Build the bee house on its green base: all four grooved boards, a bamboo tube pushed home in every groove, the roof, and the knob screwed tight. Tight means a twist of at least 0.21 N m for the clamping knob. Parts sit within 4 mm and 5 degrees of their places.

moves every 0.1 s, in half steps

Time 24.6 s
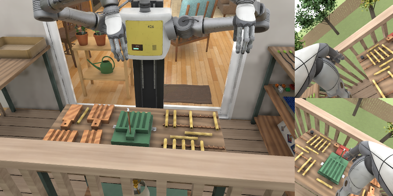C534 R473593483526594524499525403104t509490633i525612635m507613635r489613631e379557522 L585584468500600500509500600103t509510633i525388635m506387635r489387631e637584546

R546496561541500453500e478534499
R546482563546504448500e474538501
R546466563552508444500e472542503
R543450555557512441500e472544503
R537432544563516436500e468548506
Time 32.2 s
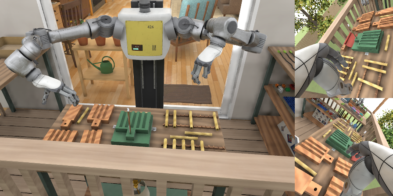C534 R397645453503600501599497490104t507478628i525626625m507629624r489630620e353600536 L552626469500600500575500566041t514478634i526421636m506421635r490457572e633611536

R484590433t498509503i500496501m500496502 L428588507500548500500t501491500i500506500m500505500
R484588433t499500499i500500499m500499500 L428586507500548500500t500498500i500506500m500505500
R485584437498500500500t500499498i500499502m500497503r500496504e567542434 L430586506500550502500t500498500i500503500m500503500
R486568449t499492496i500504499m500502500r500499501 L430586506500548502500t500501500i500501500m500501500
R492548465t499494497i500503499r500501500 L430588506500548502500t501490498i499505498m500504498r500499498
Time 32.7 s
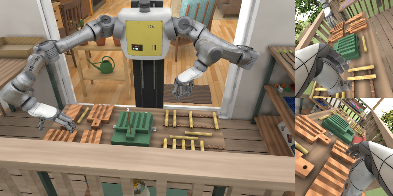C534 R393668436505600501599495490104t507477627i525626626m507627626r489628623e367612521 L534649470500600501596500528026t515472634i526430636m506429635r490457572e622628526

R496522482 L430586506498548500500t500499500i500501500m500501500r500499500
Rm500501499 L432580506498546500500
R498496502498500500500 L444566507498538500500t500493498i500503499m500504499r500500499
L460548505500526500500t500500501i500499500m501500500r500501500
L480524502500514500500
